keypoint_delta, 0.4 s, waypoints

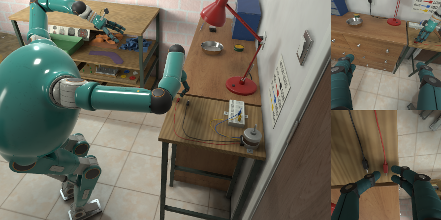R 84 750 1028, 9 99 8, -95 6 29, 22, tips 0 -20 145, 12 19 147, -12 19 147. L -230 580 1315, 83 55 -7, -7 -3 -100, 126, tips 0 75 145, 12 -74 147, -12 -74 147. Base. Camera 797, 2 64 77, 100 -3 0

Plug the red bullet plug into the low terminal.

R503530501501499500492499501t500500500i500500500m500501500 L500500500 B500500500
